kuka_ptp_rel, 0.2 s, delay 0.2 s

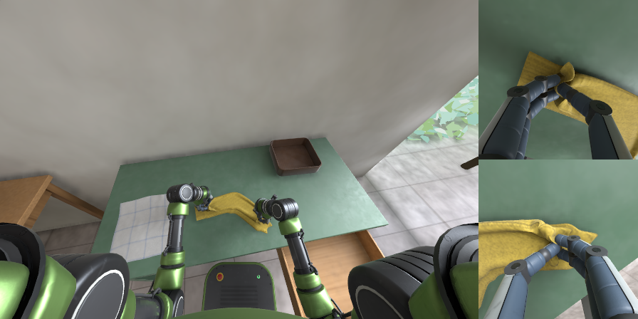R joints -13 -20 125 24 -74 142, 366 -108 845, 0 0 -100, -62 -78 0, 0, tips 0 -6 145, 12 4 147, -12 4 147. L joints 1 -11 118 31 -82 130, 426 173 845, 0 0 -100, 63 -78 0, 0, tips 0 6 145, 12 -6 147, -12 -4 146. Torso joints 637. Base. Head 0 52. Camera 107 0 1636, 62 0 -79, 0 -100 0

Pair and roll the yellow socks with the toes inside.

R: PTP_REL {A1 1.20, A2 -0.77, A3 2.86, A4 0.39, A5 -2.36, A6 -0.19}
R: SET_thumb({thumb_x 0.0, thumb_y -24.0, thumb_z 10.0})
R: SET_index({index_x 0.0, index_y 22.7, index_z 7.8})
R: SET_middle({middle_x 0.0, middle_y 22.0, middle_z 7.2})
L: PTP_REL {A1 1.59, A2 -0.25, A3 2.62, A4 0.51, A5 -2.80, A6 -0.06}
L: SET_thumb({thumb_x 0.0, thumb_y 23.4, thumb_z 9.9})
L: SET_index({index_x 0.0, index_y -22.0, index_z 7.6})
L: SET_middle({middle_x 0.0, middle_y -21.3, middle_z 8.0})
